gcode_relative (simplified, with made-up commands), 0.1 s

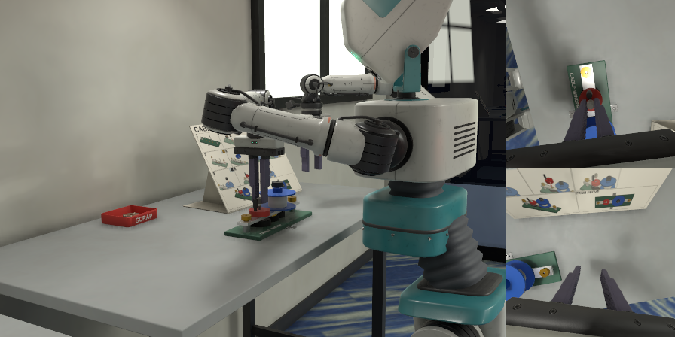R 467 -248 128, 0 0 -100, -24 -97 0, 45. L 439 81 88, 0 0 -100, 100 8 0, 16. Base. Camera -409 1271 394, 58 -80 -15, -81 -59 -2

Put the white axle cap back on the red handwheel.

T2 G91 G1 X0.0 Y0.0 Z-1.2 A0.0 B0.0 C0.0 S0.0
